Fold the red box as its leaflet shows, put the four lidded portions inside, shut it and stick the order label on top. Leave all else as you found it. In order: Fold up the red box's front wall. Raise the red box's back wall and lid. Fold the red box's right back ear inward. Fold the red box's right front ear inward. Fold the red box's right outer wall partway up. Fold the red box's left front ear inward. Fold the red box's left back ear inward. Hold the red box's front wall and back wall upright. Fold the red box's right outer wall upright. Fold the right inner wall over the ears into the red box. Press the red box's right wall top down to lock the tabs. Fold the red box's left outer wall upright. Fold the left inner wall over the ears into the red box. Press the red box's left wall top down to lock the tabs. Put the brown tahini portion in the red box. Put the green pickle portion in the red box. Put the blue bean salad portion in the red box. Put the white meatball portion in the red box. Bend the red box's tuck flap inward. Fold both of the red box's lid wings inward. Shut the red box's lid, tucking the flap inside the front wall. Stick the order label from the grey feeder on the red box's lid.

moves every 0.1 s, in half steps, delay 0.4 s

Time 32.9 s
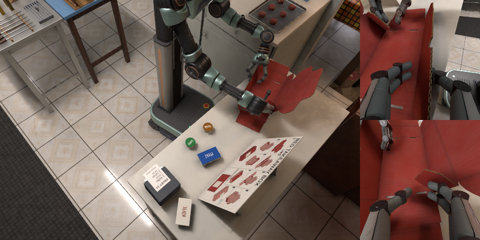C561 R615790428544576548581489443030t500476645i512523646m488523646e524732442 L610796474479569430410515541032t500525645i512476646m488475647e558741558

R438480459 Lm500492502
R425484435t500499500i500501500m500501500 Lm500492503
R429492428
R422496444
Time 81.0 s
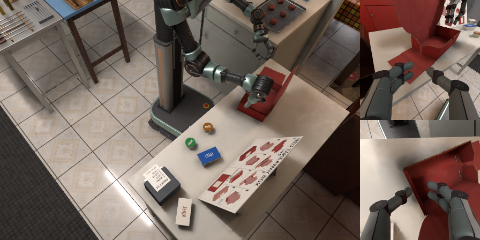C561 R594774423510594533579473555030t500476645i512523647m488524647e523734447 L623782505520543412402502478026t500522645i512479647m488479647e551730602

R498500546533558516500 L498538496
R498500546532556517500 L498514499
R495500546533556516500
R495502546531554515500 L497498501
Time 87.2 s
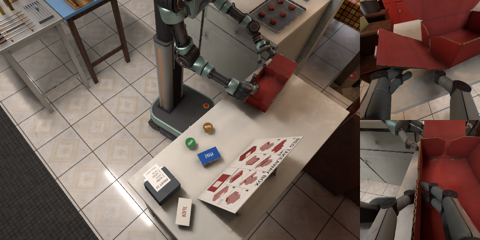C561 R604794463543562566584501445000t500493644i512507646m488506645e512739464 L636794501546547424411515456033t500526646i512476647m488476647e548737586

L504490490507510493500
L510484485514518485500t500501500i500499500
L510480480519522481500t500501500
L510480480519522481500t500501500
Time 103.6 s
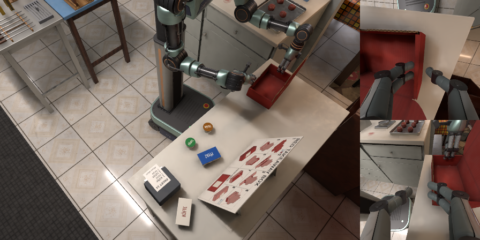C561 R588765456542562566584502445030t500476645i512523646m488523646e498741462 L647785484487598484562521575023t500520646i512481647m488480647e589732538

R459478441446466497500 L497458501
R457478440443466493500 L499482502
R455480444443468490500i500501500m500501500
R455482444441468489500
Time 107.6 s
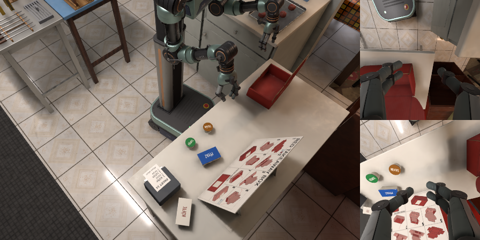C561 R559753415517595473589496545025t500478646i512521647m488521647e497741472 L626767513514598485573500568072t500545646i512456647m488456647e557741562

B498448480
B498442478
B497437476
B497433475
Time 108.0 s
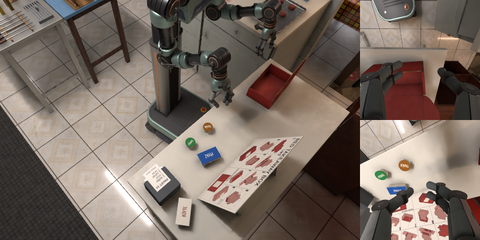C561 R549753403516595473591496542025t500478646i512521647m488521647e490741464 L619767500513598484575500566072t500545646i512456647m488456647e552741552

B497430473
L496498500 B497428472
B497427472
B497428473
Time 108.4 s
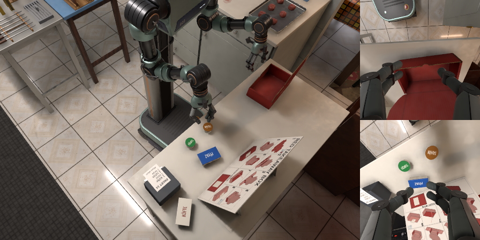C561 R526754381515595472593496536025t500478646i512521647m488521647e473741447 L603767473512598484579500561072t500545646i512456647m488456647e541741531

B497428472
B497434474
B498437476
B498442478
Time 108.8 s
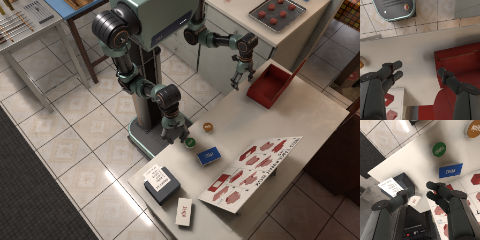C561 R497754357512595471596496528025t500478646i512521647m488521647e449741427 L580767442511598483584500554072t500545646i512456647m488456647e523741506

B499450481
B499457483
B499464486
B499473490
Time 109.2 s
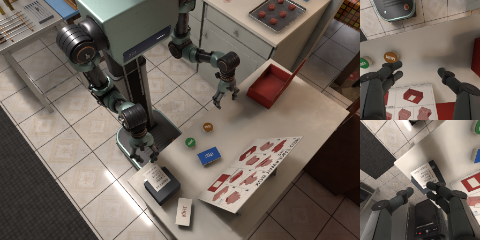C561 R467754336510595470598496521025t500478646i512521647m488521647e424741409 L557767415510598482588500548072t500545646i512456647m488456647e505741482

B500483493
B500491497
hold
hold
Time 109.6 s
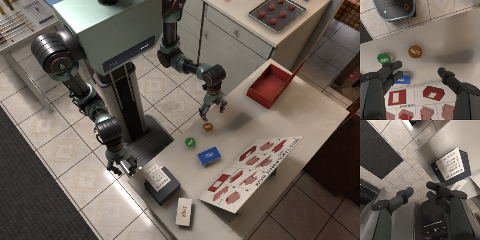C561 R449754324509595470599496517025t500478646i512521647m488521647e408741398 L542767398509598482590500544072t500545646i512456647m488456647e492741467

hold
hold
hold
hold
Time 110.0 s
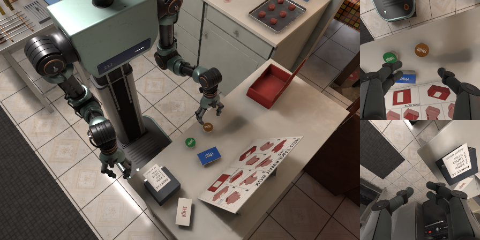C561 R446754322509595470599496516025t500478646i512521647m488521647e404741396 L539767396509598482590500543072t500545646i512456647m488456647e488741463

hold
hold
L500524504
L500550504
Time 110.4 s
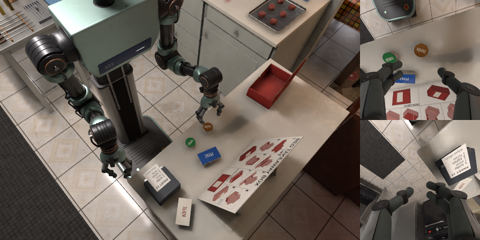C561 R446754322509595470599496516025t500478646i512521647m488521647e404741396 L539767396509598481590500543072t500545646i512456647m488456647e488741463

L499564506
L500556504
L500534504498502499500
L499514502
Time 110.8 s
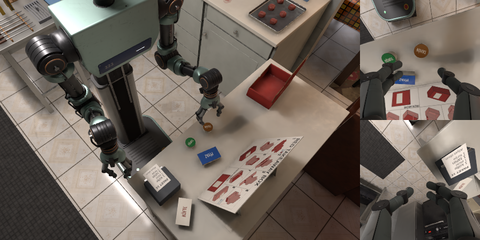C561 R446754322509595470599496516025t500478646i512521647m488521647e403741396 L539771396509598482590500543072t500545646i512456647m488456647e488741464

hold
hold
L498514503
L500530504
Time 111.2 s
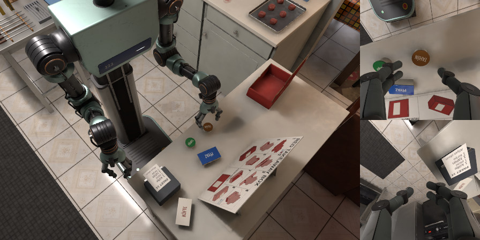C561 R446754322509595470599496516025t500478646i512521647m488521647e403741396 L540780397509598481591500542072t500545646i512456647m488456647e486741468

L500534504
L501530503
L499530502
L499532502
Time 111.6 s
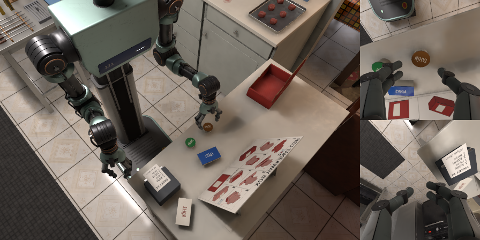C561 R446754322509595470599496516025t500478646i512521647m488521647e404741396 L539783397509598481591500542072t500545646i512456647m488456647e486741469

L499534502
L499532502
L499520502
hold
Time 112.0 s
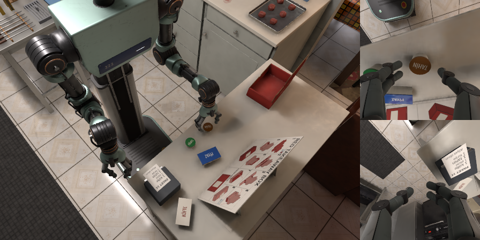C561 R446754322509595470599496516025t500478646i512521647m488521647e404741396 L540790397509598481591500542072t500545646i512456647m488456647e485741470

hold
Lt500496500i500504500m500504500
Lt500489500i500511500m500511500
Lt500489500i500512500m500512500
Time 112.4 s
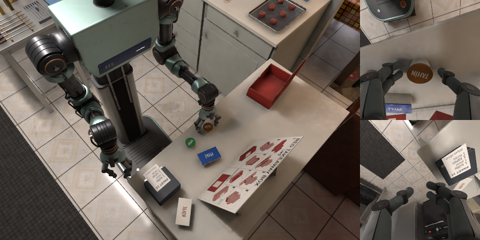C561 R446754322509595470599496516025t500478646i512521647m488521647e404741396 L540795397509598481591500542072t500545646i512456647m488456647e485741470

Lt500488500i500512500m500512500
Lt500488500i500513500m500512500
Lt500496499i500503499m500503499
Lt500493498i500506498m500506498
Lt500490497i500507498m500509498
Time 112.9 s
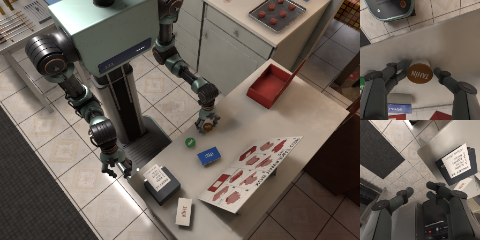C561 R446754322509595470599496516025t500478646i512521647m488521647e404741396 L540795397509598481591500542052t500536646i512466647m488466647e485741471

Lt500489497i500508498m500510498
Lt500489497
hold
hold
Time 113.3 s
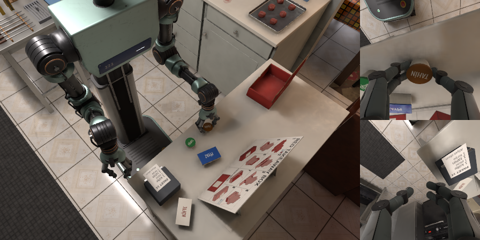C561 R446754322509595470599496516025t500478646i512521647m488521647e404741396 L540795397509598481591500542039t500529645i512473646m488472646e485741471

Li500508499
hold
hold
hold
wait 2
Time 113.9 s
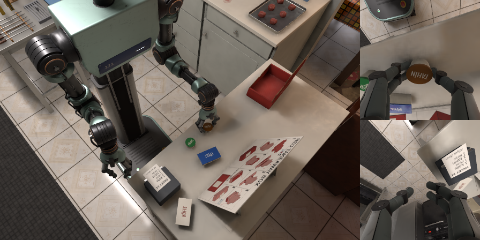C561 R446754322509595470599496516025t500478646i512521647m488521647e404741396 L540795397509598481591500542038t500528645i512473646m488473647e485741471

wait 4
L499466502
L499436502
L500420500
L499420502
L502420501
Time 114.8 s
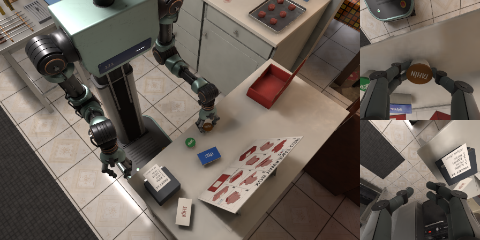C561 R446754322509595470599496516025t500478646i512521647m488521647e404741396 L540795397509598481591500542038t500528645i512474647m488473647e485741471

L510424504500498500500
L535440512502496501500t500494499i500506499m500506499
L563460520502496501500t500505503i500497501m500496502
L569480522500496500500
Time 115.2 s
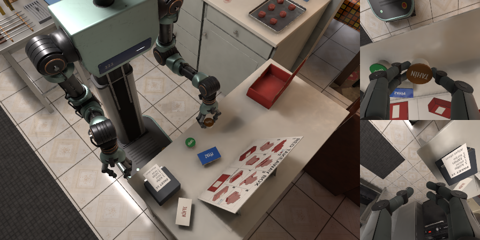C561 R446754322509595470599496516025t500478646i512521647m488521647e404741396 L540781397509598481591500542036t500528645i512474647m488474646e486741469

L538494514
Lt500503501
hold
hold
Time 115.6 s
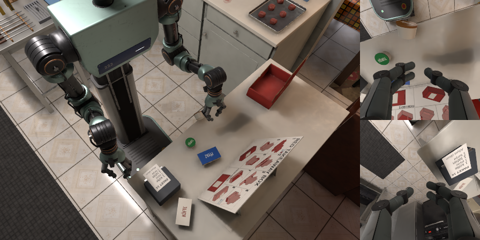C561 R445754322509595470599496516025t500478646i512521647m488521647e403741395 L546769399509598482590500544019t500518643i512482645m488482645e500740471

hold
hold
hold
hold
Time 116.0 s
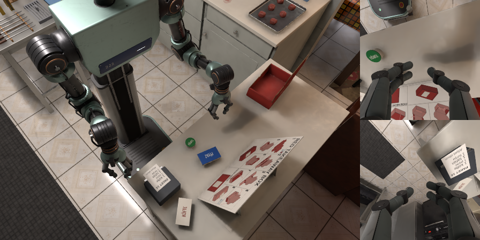C561 R446753322509595469599496516025t500478646i512521647m488521647e403741396 L552768401509598481589500545029t500524646i512478646m488477647e507739475

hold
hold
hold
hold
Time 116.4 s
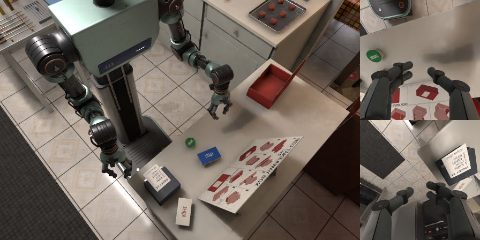C561 R446754322509595470599496516025t500478646i512521647m488521647e403741396 L552768401510598481589500545029t500524646i512478646m488477647e507739475

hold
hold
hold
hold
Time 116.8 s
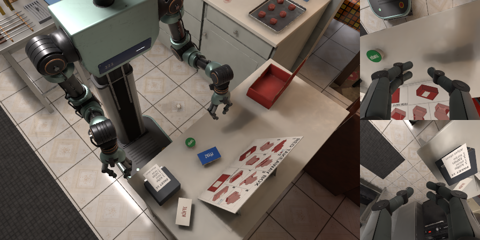C561 R446754322509595470599496516025t500478646i512521647m488521647e403741396 L551768401510598481589500545029t500524646i512478646m488477647e507739475

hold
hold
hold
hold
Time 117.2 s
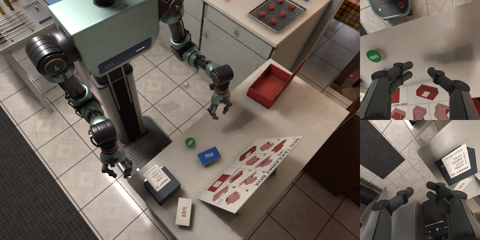C561 R446754322509595470599496516025t500478646i512521647m488521647e404741396 L551768401510598481589500545029t500524646i512478646m488477647e507739475

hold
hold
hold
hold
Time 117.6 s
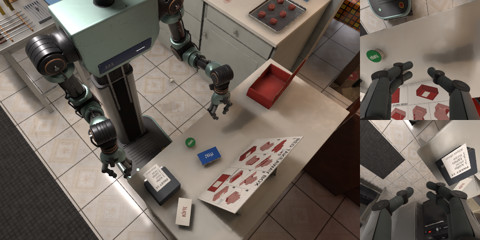C561 R446754322509595470599496516025t500478646i512521647m488521647e404741396 L551768401510598481589500545029t500524646i512478646m488477647e507739475

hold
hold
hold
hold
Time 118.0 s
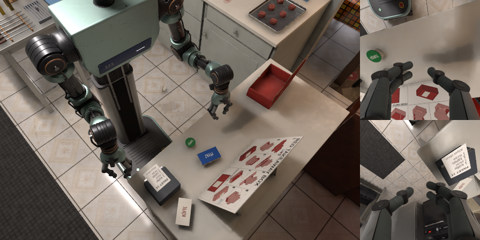C561 R446754322509595470599496516025t500478646i512521647m488521647e404741396 L551768401510598481589500545029t500524646i512478646m488477647e507739475

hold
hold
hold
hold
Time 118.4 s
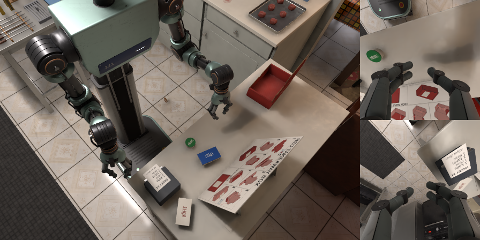C561 R446754322509595470599496516025t500478646i512521647m488521647e404741396 L551768401510598481589500545029t500524646i512478646m488477647e507739475

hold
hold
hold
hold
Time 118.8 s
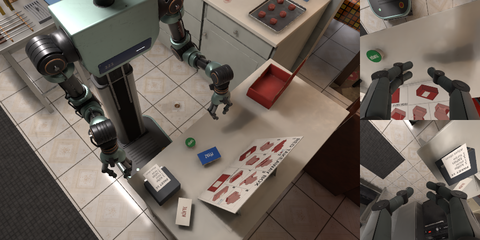C561 R446754322509595470599496516025t500478646i512521647m488521647e403741396 L551768401510598481589500545029t500524646i512478646m488477647e507739475

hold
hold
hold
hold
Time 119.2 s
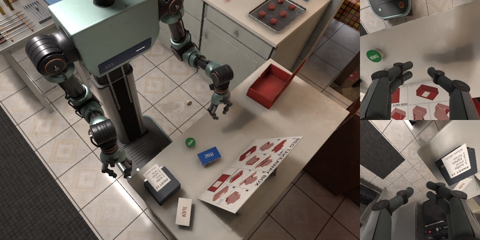C561 R446754322509595470599496516025t500478646i512521647m488521647e403741396 L551768401510598481589500545029t500524646i512478646m488477647e507739475

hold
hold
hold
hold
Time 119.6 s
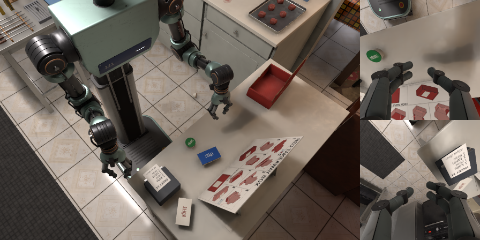C561 R446754322509595470599496516025t500478646i512521647m488521647e404741396 L551768401510598481589500545029t500524646i512478646m488477647e507739475

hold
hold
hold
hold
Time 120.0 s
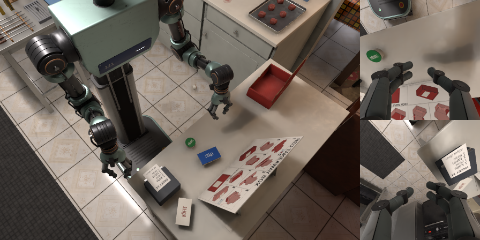C561 R446754322509595470599496516025t500478646i512521647m488521647e404741396 L551768401510598481589500545029t500524646i512478646m488477647e507739475

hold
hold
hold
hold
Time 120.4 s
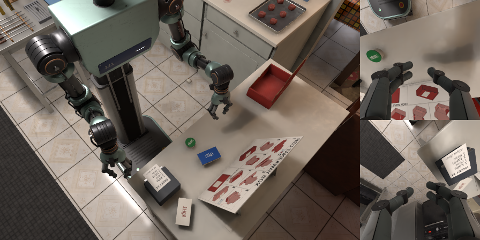C561 R446754322509595470599496516025t500478646i512521647m488521647e403741396 L551768401510598481589500545029t500524646i512478646m488477647e507739475

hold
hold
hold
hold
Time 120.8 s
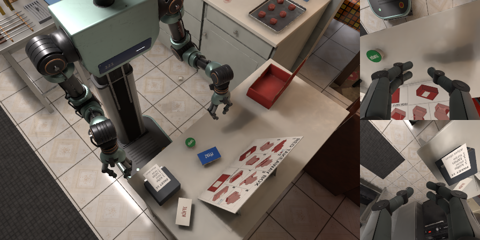C561 R446754322509595470599496516025t500478646i512521647m488521647e404741396 L551768401510598481589500545029t500524646i512478646m488477647e507739475

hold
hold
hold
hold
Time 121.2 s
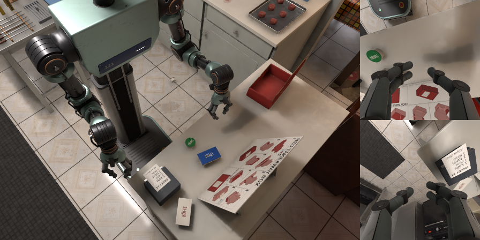C561 R446754322509595470599496516025t500478646i512521647m488521647e404741396 L551768401510598481589500545029t500524646i512478646m488477647e507739475

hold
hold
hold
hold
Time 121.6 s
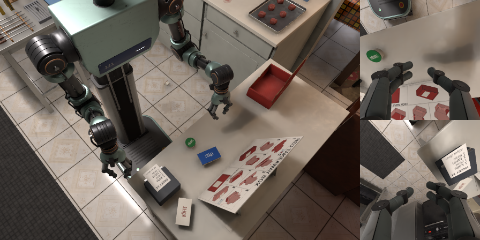C561 R446754322509595470599496516025t500478646i512521647m488521647e404741396 L551768401510598481589500545029t500524646i512478646m488477647e507739475

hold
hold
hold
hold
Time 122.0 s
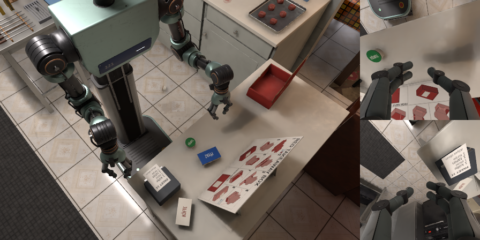C561 R446754322509595470599496516025t500478646i512521647m488521647e403741396 L551768401510598481589500545029t500524646i512478646m488477647e507739475

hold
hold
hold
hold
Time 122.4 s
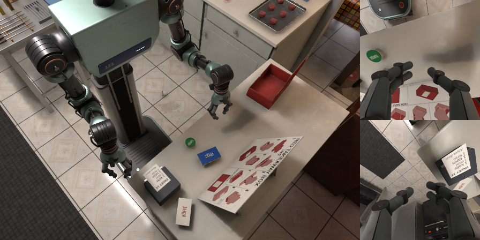C561 R446754322509595470599496516025t500478646i512521647m488521647e404741396 L551768401510598481589500545029t500524646i512478646m488477647e507739475

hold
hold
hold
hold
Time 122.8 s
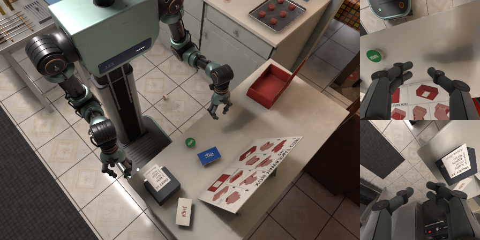C561 R446754322509595470599496516025t500478646i512521647m488521647e403741396 L551768401510598481589500545029t500524646i512478646m488477647e507739475

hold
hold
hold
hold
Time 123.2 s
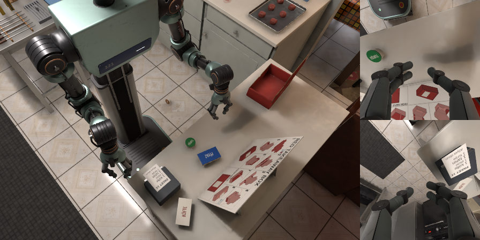C561 R446754322509595470599496516025t500478646i512521647m488521647e404741396 L551768401510598481589500545029t500524646i512478646m488477647e507739475

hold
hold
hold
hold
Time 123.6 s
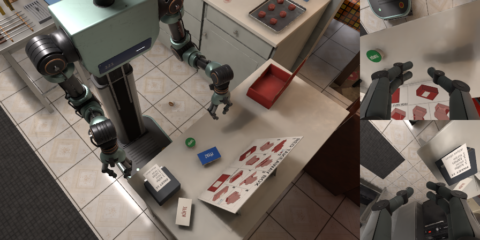C561 R446754322509595470599496516025t500478646i512521647m488521647e404741396 L551768401510598481589500545029t500524646i512478646m488477647e507739475

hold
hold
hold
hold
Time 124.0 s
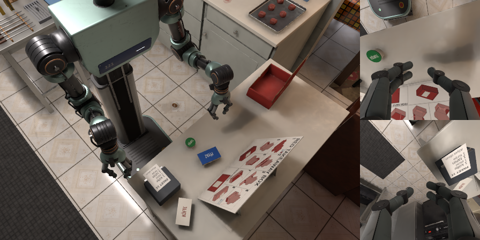C561 R446754322509595470599496516025t500478646i512521647m488521647e404741396 L551768401510598481589500545029t500524646i512478646m488477647e507739475

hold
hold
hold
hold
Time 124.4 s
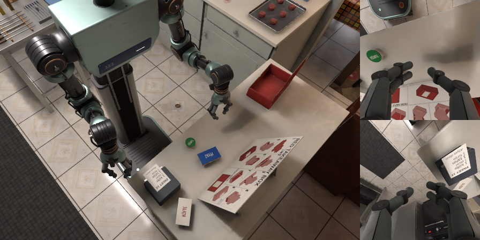C561 R446754322509595470599496516025t500478646i512521647m488521647e404741396 L551768401510598481589500545029t500524646i512478646m488477647e507739475

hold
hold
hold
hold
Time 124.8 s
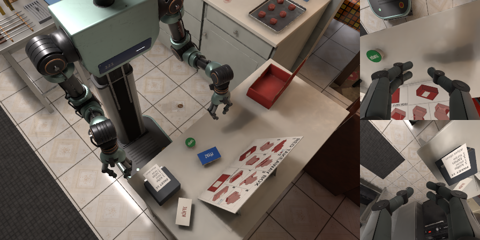C561 R446754322509595470599496516025t500478646i512521647m488521647e404741396 L551768401510598481589500545029t500524646i512478646m488477647e507739475

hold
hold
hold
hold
